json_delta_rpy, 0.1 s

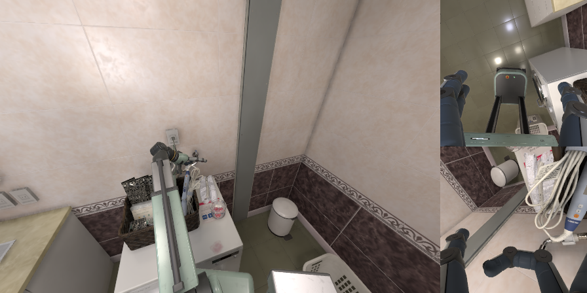R 164 -757 298, -52 -46 -72, 82 -5 -57, 99, tips 0 -75 145, 12 103 128, -12 -22 97. L 620 -16 401, 1 0 -100, 0 -100 0, 126, tips 0 75 145, 12 -74 147, -12 -74 147. Camera -34 -91 844, 6 -85 -52, -100 -7 0

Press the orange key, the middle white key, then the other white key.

{"right": {"position": {"x": -2.4, "y": -2.4, "z": -8.0}, "rotation": {"roll": -1.3, "pitch": 0.1, "yaw": -2.5}}}
